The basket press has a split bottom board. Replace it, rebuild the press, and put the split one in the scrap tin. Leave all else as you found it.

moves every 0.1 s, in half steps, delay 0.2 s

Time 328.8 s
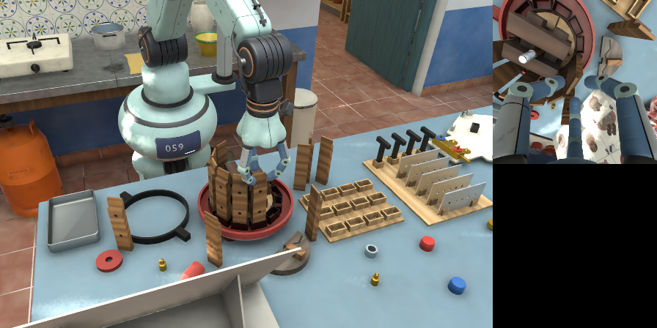C536 R504623414499600503535503406033t500475646i521512646m479513646e465529481

R372508477502526500500
R372518477502524501500
R371522480500524502500
R371522480500524502500
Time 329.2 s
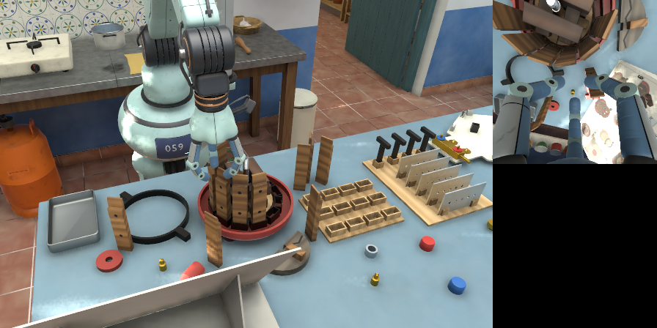C536 R479622409500600504517503401033t500475646i521512646m478512646e455525483

R370520478500524502500
R372522477500524502500
R379520480500524502500
R397516483500520502500
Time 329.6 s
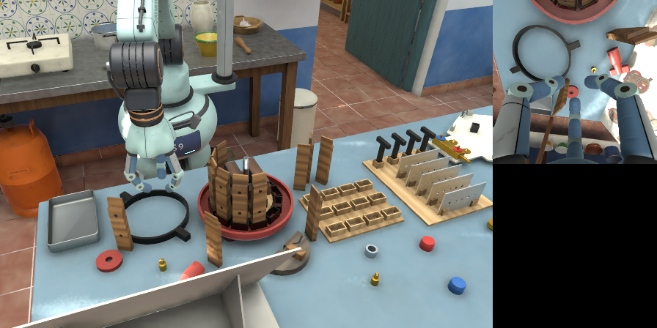C536 R450626405501600504499504400033t500475646i521512646m478512646e445525481

R425512488500514502500
R457508493500508502500
R483504496
hold
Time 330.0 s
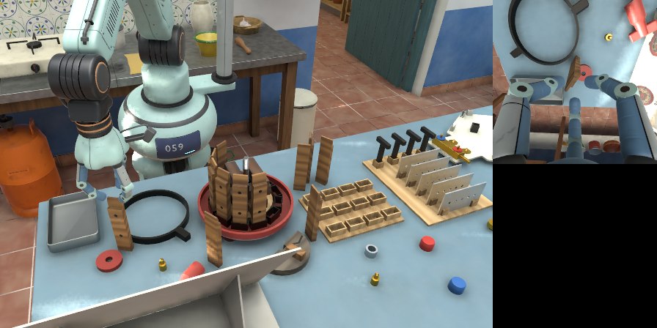C536 R430629402501600505485505401033t500475646i521512646m478512646e437528476

hold
hold
hold
R502516500
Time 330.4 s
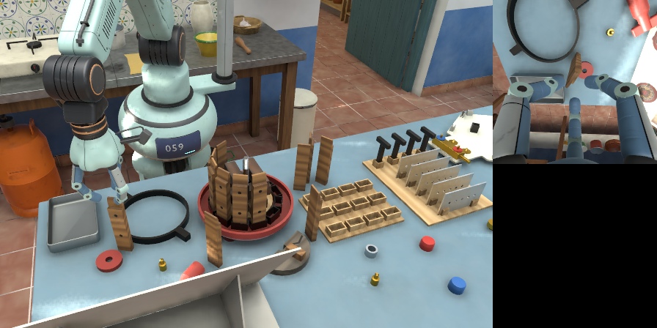C536 R429630401501600505485505401033t500475646i521512646m478512646e436528476

R502532500
R500540498
R500542500
R500542500
